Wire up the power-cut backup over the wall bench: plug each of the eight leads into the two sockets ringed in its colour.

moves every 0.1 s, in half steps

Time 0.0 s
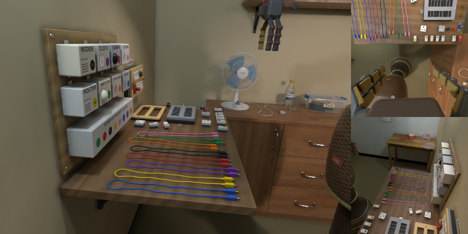C518 R590505496499600500505500600132e673395446

R503496500
B502500503
B508498511
B516496523
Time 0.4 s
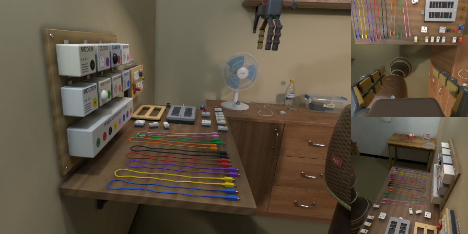C518 R588504495499600500503500600132e672395446

B523495535
R496502499 B530495544
B536494552
B540493558
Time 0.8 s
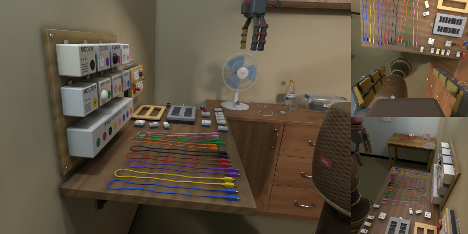C518 R567505482499600500490500600132e658395446

B542492562
B542492563
B541493561
B539494557
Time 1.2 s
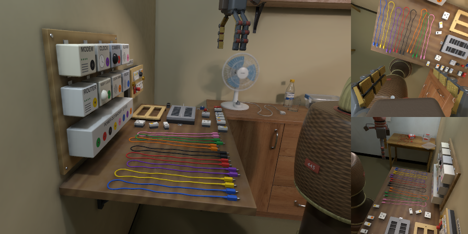C518 R546505464500600500475500597132e641395442

B535494551
B530494543
B523495533
B515497522
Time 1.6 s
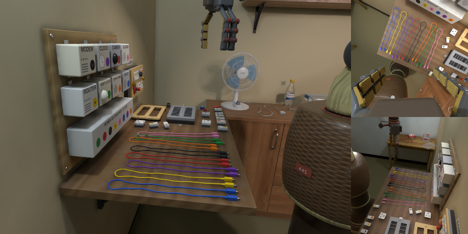C518 R530505446500600500462500592132e628395437

hold
hold
hold
hold
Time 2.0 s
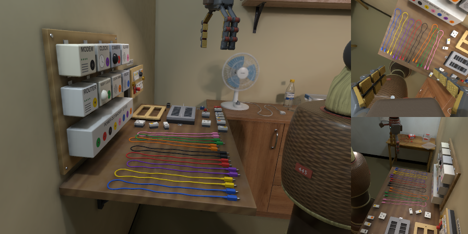C518 R530504445499600500461500592132e627395436

hold
R501514506500504500460
R510530517500510500460
R517548530499528502460
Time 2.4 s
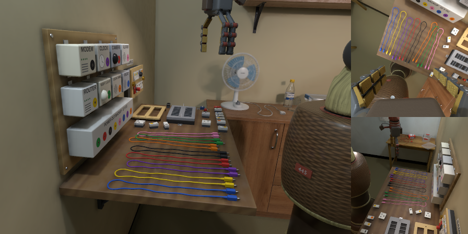C518 R530509447500600499466500594132e625396437

R518556536499548504500
R518560539501566506500
R517556538502576504460
R515550534502582504460
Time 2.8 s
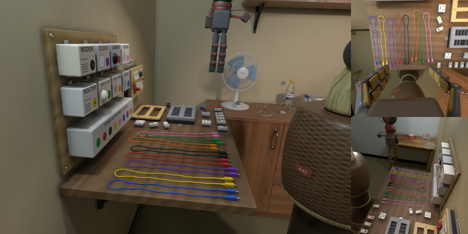C518 R533522455497600500515500599110e623397439

R514546531504582505460
R514540531504584505460
R516538529504584505460
R516536529505584504460
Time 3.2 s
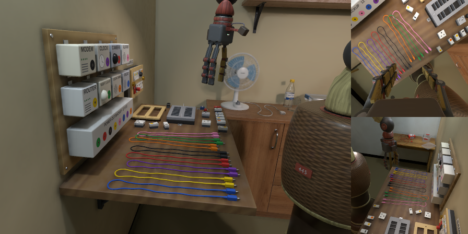C518 R536531461495600504569500573073e621399440

R514538528505584504460
R512536527505584504460
R514538525506584502460
R514538525506584502467
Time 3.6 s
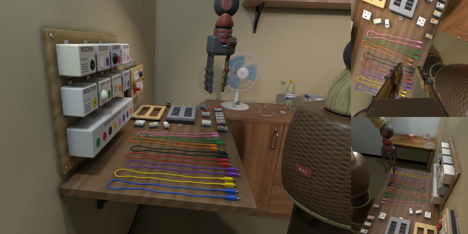C518 R538540467498600510598500521037e616401442

R512536524506586502500
R512536524504586501500
R513540522506586499500
R512542524506584499500
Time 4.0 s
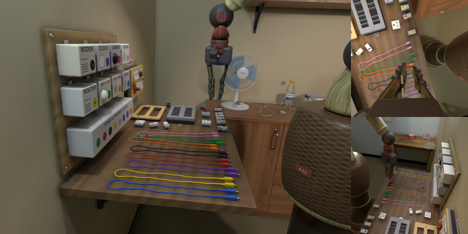C518 R540548472506599512592499460018e609405445

R513544522506584499500
R513544522506584499500
R514550521504584498500
R514556521502584497500
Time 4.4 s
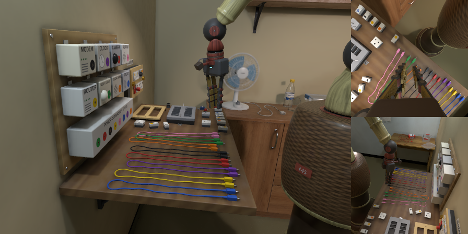C518 R542559477514599508553499415018e599411450

R512562521502584497500
R511572518502578497500
R511580516502568497500
R509580512503548500500
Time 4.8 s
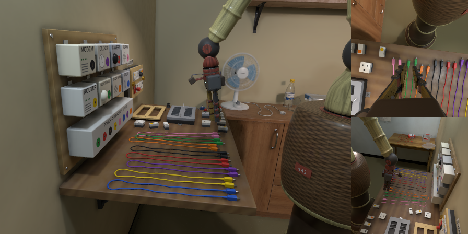C518 R544575481520598500503499400018e588421458

R508572506503530500500
R505552504502514501500
R504534501
R503514500
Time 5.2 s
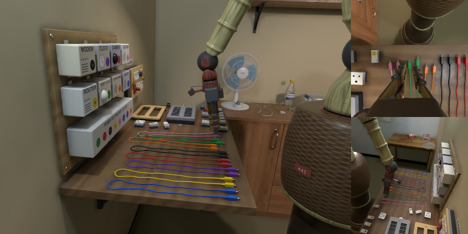C518 R544586482520598498493500400018e582429462

hold
hold
hold
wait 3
R504494498
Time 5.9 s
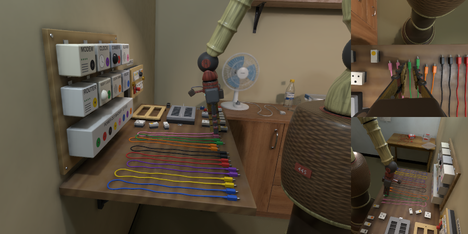C518 R544586482519598499493500400018e582429462

hold
hold
hold
R497504500
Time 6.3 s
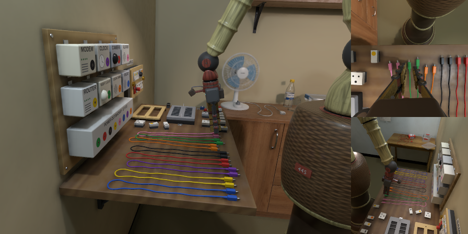C518 R544586482519598499493500400018e582429462

R494510501
R493518500
R496522499
R501524498
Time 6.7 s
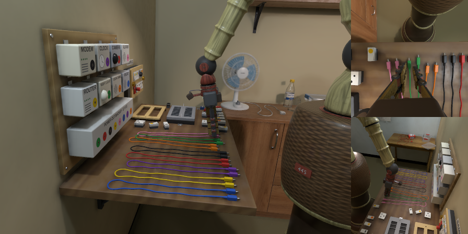C518 R543591482519598499493500400018e579432463

R504524498
R503522500
R503516500
R503508500
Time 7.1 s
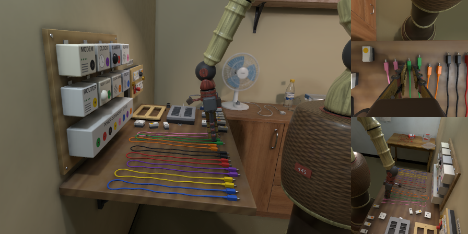C518 R543595482519598499493500400018e577436464

hold
R501496498
R502496497500500500482
hold
hold
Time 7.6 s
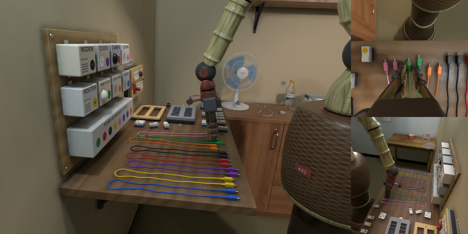C518 R543595482520598499493500400018e576436464

hold
hold
hold
R503496500
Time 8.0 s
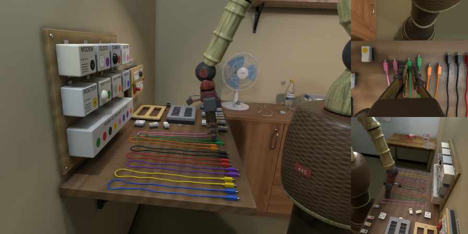C518 R543595482519598499493500400011e576436464

hold
hold
hold
R501478498
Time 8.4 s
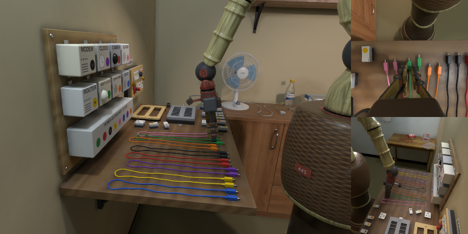C518 R543595482519598499493500400011e576436464

R498456499
R494428495
R490412490
R474392481500490500500
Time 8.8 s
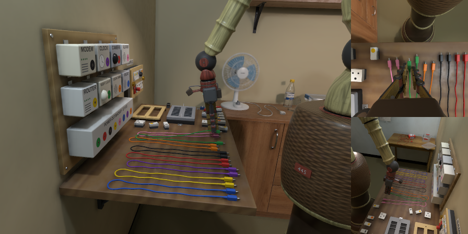C518 R541583481519598499493500400011e582428461

R462384471500476500500
R450390460498456499500
R444406451500438497500
R442426447500426497500
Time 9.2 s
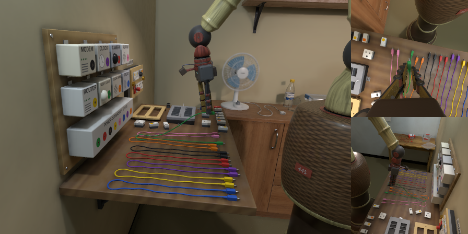C518 R532561474519598505522500402011e588418451

R445442446498422499500
R448456446498420499500
R451464446500418500500
R454474445500416500500
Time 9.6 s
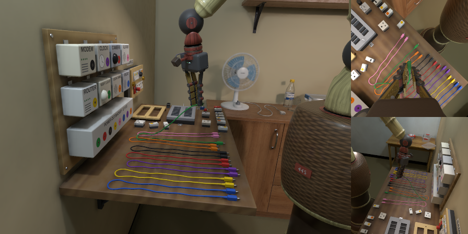C518 R520552462514598515572500430011e589415442

R452480444497416500500
R453484442497418500500
R453490442500418500500
R454494441500416500500
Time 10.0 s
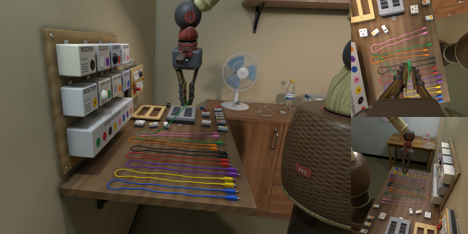C518 R510549451504598520599500483011e588415436

R456498439500416500500
R454502438499418502500
R454506435499418502500
R452510434497418500500
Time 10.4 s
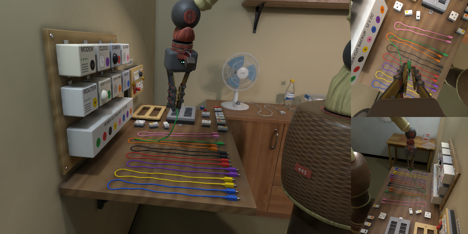C518 R499550438492598519591499541011e586416430

R450516433497418500500
R448520433499420502500
R443524430499420502500
R437530428499422502500
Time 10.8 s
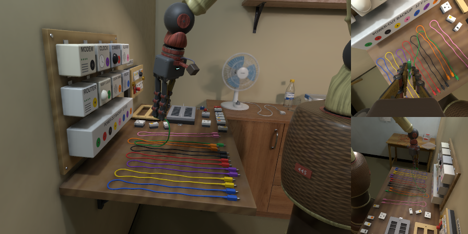C518 R488554423483598512553499585011e580420426

R431538426499428502500
R423542432499442502500
R417544440497458500500
R423538460497478500500
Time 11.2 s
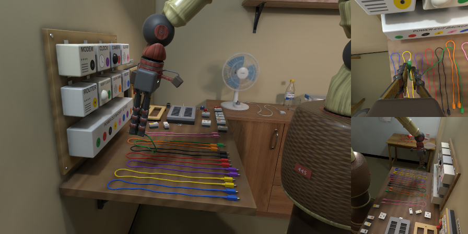C518 R472563409480598504513499599011e568431421

R434530478499492502500
R450516493
R467510500
R483502502
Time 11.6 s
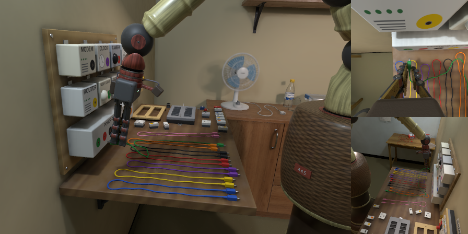C518 R460569406480598502509499600011e560440420

hold
hold
hold
hold
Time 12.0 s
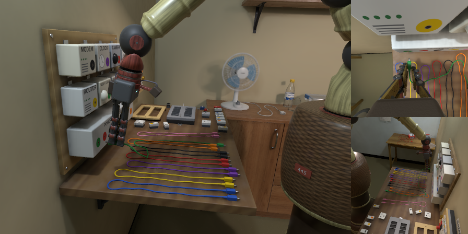C518 R460569406479598502510500600011e560441420

R496500499499498502500
R487502498498496503500
R484502498
R484498501
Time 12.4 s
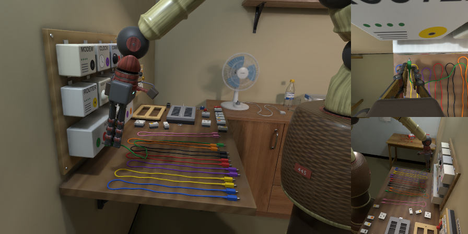C518 R457570406478598501508501600011e558443420

R483496502502500501500
R483494502
R483496502500500503500
R480494503499500504500
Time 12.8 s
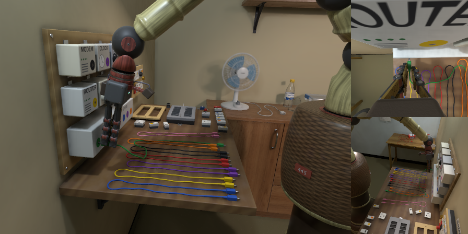C518 R454570406478598501508500600011e556445420

R473494502500500507500
R465494504
R465494504500500507500
R468494503500500507500
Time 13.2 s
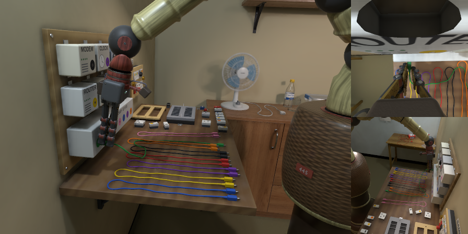C518 R452569406478598502508500600011e555447420

R468494503500500510500
R470496503
R482496501500500507500
R496496499499500504500
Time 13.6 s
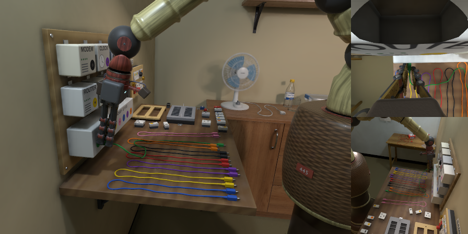C518 R451570406478598502508500600011e554448420

R503496500499500502500
R508498499
hold
hold
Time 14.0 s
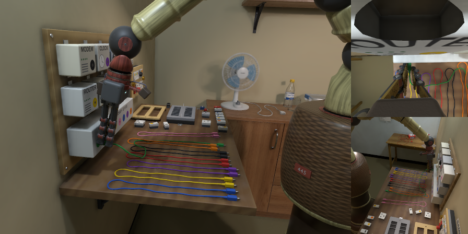C518 R451570406477597502508500600011e555446420

R507498500498500499510
R508498499500500497507
hold
hold
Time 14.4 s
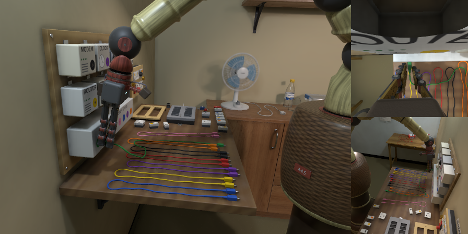C518 R452570406478598501508500600016e556446420

hold
R502494501
hold
hold
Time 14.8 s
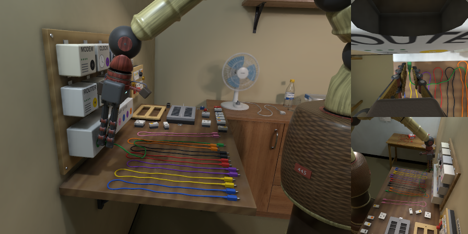C518 R452570406479598501508500600018e556446420

hold
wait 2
R508478499499500502504
R516460499499504502500
R532440501502516501500
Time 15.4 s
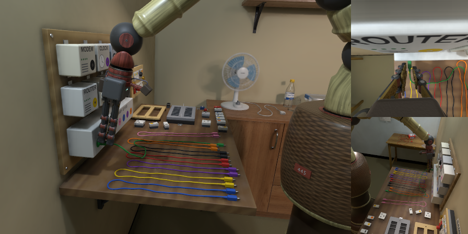C518 R453566406478597501509501600018e558443420

R549438502501532498500
R558446503501556498500
R561462508501574498500
R562478514502584497500
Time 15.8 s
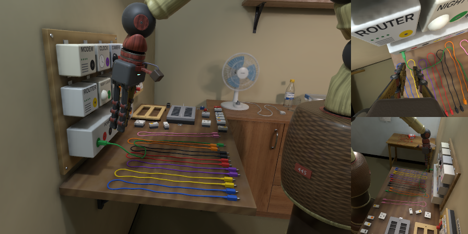C518 R462557407479598508536500593022e566433419

R561486518502586497500
R562492524502586497500
R562494527501586498500
R564498531501584498500
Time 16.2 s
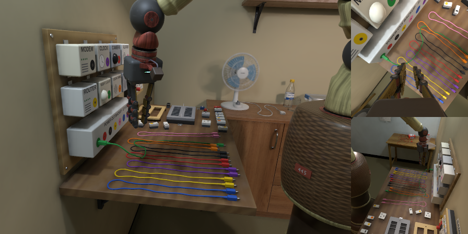C518 R476555412491598519587499549022e569430418

R566502535500584497500
R566506539500584497500
R565508544500584497500
R565512546500582497500
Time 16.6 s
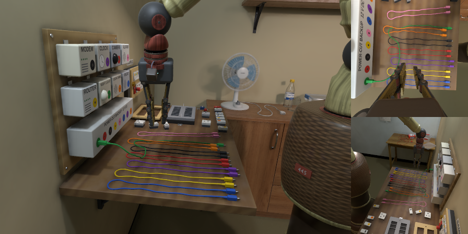C518 R489556419504598520600497491022e572428421

R567514550500582497500
R568516556498582499500
R570518560498580499500
R570522563498578499500
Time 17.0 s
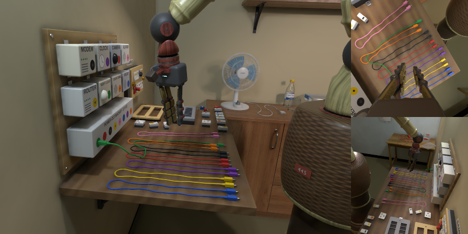C518 R501560429514598514582496443022e574426429

R569524564498576499500
R570528570498574499500
R569532574500572500500
R571536578500568500500
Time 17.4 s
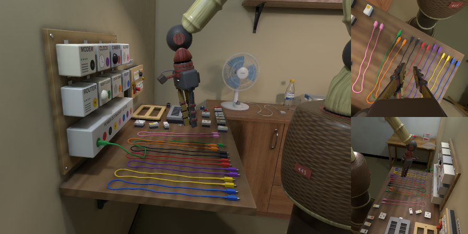C518 R517567445520598501535494406022e577424440

R570540580500564500500
R567546578500558500500
R563550572500550500500
R553550560500536500500
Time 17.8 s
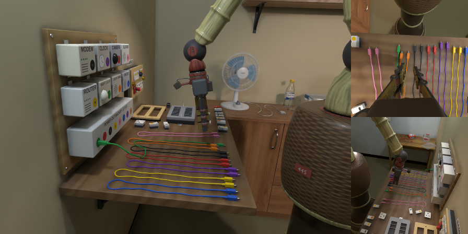C518 R530577462518598492493493401022e580426452

R542546544501524498500
R529538524
R520530510502504501500
R510514503502500501500
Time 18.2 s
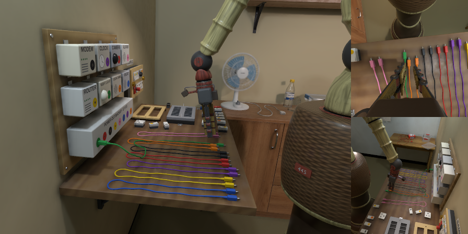C518 R536586468518598489481493402022e579430458

R506502499
hold
hold
hold
R501512498500500500496
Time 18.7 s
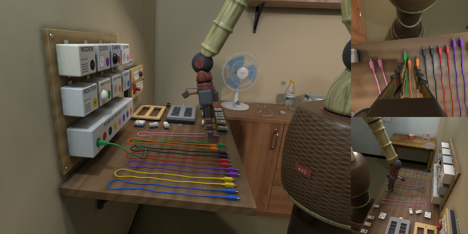C518 R537586468518598490482493402022e578430458

R501526498499502502500
R502534497
R501528498
R502522497
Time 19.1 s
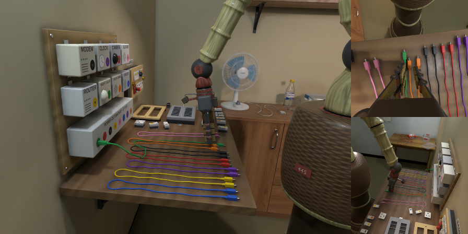C518 R536593468517598489481493402021e575435459

R504514498
R504506498
R504502498502500501482
Re484504501
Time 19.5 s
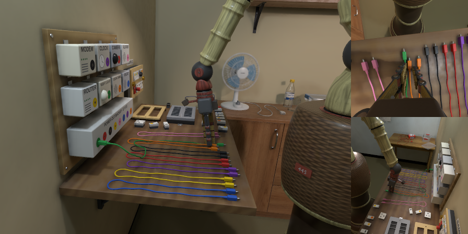C518 R537595468517598490481493402015e574436459

R502502497
hold
hold
hold
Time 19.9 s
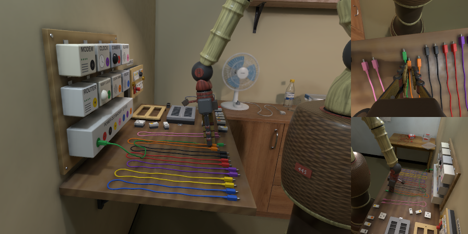C518 R537595468517598490481494402011e574436459

hold
hold
R501482498
R500460497
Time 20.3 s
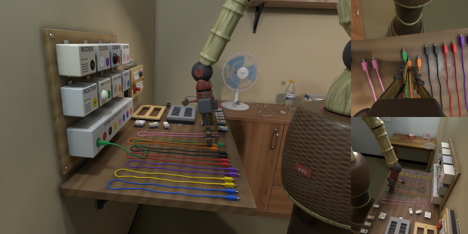C518 R537594468517598490481493402011e574435459

R494426501
R489402504500496500500
R473382510498482499500
R460378513500462497500
